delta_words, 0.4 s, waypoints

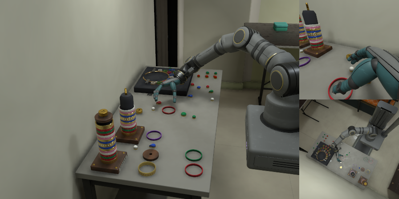R 44 656 1205, -16 67 -73, -99 -11 12, 68, tips 13 -1 105, 17 79 106, 4 80 106. Base. Camera 709, -2 48 88, 100 4 0

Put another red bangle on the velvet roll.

R right 22 down 9 away 15 cw 1 close 1t500500500i500500500m500500500 B500500500
